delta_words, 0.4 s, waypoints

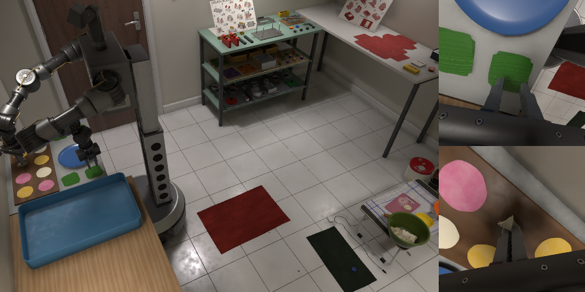R -1059 1335 1331, 0 100 0, -98 0 21, 4. L -662 1322 1296, 0 100 0, 82 0 57, 29. Base. Camera 1376, 0 67 74, 100 -1 0

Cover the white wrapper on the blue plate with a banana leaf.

R right 73 up 42 away 24 ccw 1 open 2 L up 1 B500500500
